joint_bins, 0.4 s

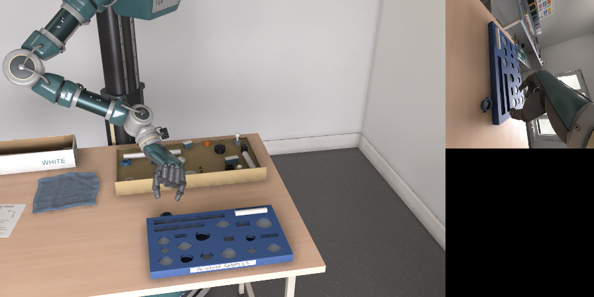R joints -29 50 -21 113 -34 -50 59, 355 -347 832, 21 -48 -85, 98 9 19, 31, tips 15 14 124, 15 78 125, 6 44 74, -10 41 66, -21 39 60. Torso joints 840. Base. Camera 1059 -1209 1600, -46 74 -49, 85 52 0

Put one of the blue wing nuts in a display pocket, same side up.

137 123 97 109 95 133 85 75 128 130 128 128 128 128 128 128 128 128 127 128 128 128 128 128 128 128 128
